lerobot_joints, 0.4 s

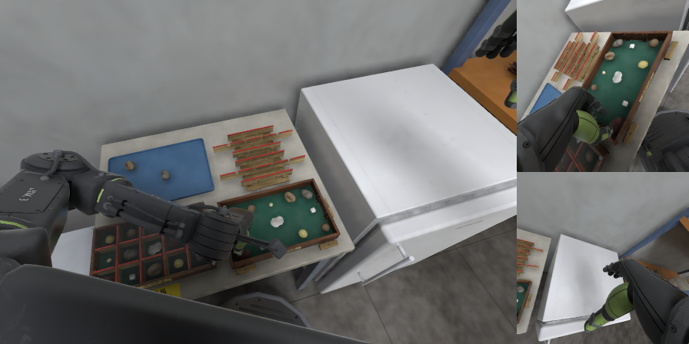R joints 95 58 -59 112 -105 98 -131, 471 -260 443, 0 0 -100, 100 0 0, 96, tips 15 -12 123, 21 106 124, 4 106 125, -13 107 122, -28 104 102. L joints 51 38 -99 135 20 -92 96, 272 92 63, -21 1 -98, -98 4 21, 13, tips 15 -27 125, 16 -65 125, 7 -44 73, -10 -40 65, -21 -39 58. Torso joints 462. Base. Head 12 56. Camera 92 13 659, 54 11 -83, 20 -98 0
{"right_j1.pos": 94.6, "right_j2.pos": 58.0, "right_j3.pos": -59.4, "right_j4.pos": 112.0, "right_j5.pos": -104.5, "right_j6.pos": 98.2, "right_j7.pos": -131.5, "right_grip.pos": 100, "right_thumb_x.pos": 14.9, "right_thumb_y.pos": -12.0, "right_thumb_z.pos": 123.1, "right_index_x.pos": 21.1, "right_index_y.pos": 105.6, "right_index_z.pos": 124.2, "right_middle_x.pos": 3.9, "right_middle_y.pos": 106.3, "right_middle_z.pos": 125.3, "right_ring_x.pos": -12.6, "right_ring_y.pos": 106.7, "right_ring_z.pos": 121.6, "right_little_x.pos": -28.1, "right_little_y.pos": 104.4, "right_little_z.pos": 102.2, "left_j1.pos": 50.9, "left_j2.pos": 38.4, "left_j3.pos": -98.6, "left_j4.pos": 134.8, "left_j5.pos": 20.1, "left_j6.pos": -92.4, "left_j7.pos": 96.1, "left_grip.pos": 13, "left_thumb_x.pos": 15.3, "left_thumb_y.pos": -27.1, "left_thumb_z.pos": 124.6, "left_index_x.pos": 15.6, "left_index_y.pos": -65.5, "left_index_z.pos": 125.2, "left_middle_x.pos": 6.7, "left_middle_y.pos": -43.8, "left_middle_z.pos": 72.5, "left_ring_x.pos": -10.1, "left_ring_y.pos": -40.3, "left_ring_z.pos": 64.6, "left_little_x.pos": -21.5, "left_little_y.pos": -39.2, "left_little_z.pos": 58.4, "t1.pos": 462.0, "forward.pos": 0.0, "left.pos": 0.0, "turn_left.pos": 0.0, "pan.pos": 11.7, "tilt.pos": 56.1}

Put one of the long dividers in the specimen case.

{"right_j1.pos": 94.6, "right_j2.pos": 58.0, "right_j3.pos": -59.4, "right_j4.pos": 112.0, "right_j5.pos": -104.5, "right_j6.pos": 98.2, "right_j7.pos": -131.5, "right_grip.pos": 100, "right_thumb_x.pos": 14.9, "right_thumb_y.pos": -12.0, "right_thumb_z.pos": 123.1, "right_index_x.pos": 21.1, "right_index_y.pos": 105.6, "right_index_z.pos": 124.3, "right_middle_x.pos": 3.9, "right_middle_y.pos": 106.3, "right_middle_z.pos": 125.3, "right_ring_x.pos": -12.6, "right_ring_y.pos": 106.7, "right_ring_z.pos": 121.6, "right_little_x.pos": -28.2, "right_little_y.pos": 104.3, "right_little_z.pos": 102.2, "left_j1.pos": 51.8, "left_j2.pos": 38.5, "left_j3.pos": -97.2, "left_j4.pos": 136.6, "left_j5.pos": 22.1, "left_j6.pos": -94.3, "left_j7.pos": 95.9, "left_grip.pos": 13, "left_thumb_x.pos": 15.1, "left_thumb_y.pos": -27.3, "left_thumb_z.pos": 124.5, "left_index_x.pos": 14.6, "left_index_y.pos": -67.0, "left_index_z.pos": 125.3, "left_middle_x.pos": 6.1, "left_middle_y.pos": -43.8, "left_middle_z.pos": 74.4, "left_ring_x.pos": -10.1, "left_ring_y.pos": -40.3, "left_ring_z.pos": 65.3, "left_little_x.pos": -21.3, "left_little_y.pos": -39.2, "left_little_z.pos": 59.0, "t1.pos": 462.0, "forward.pos": 0.1, "left.pos": 0.2, "turn_left.pos": 0.0, "pan.pos": 11.7, "tilt.pos": 56.1}
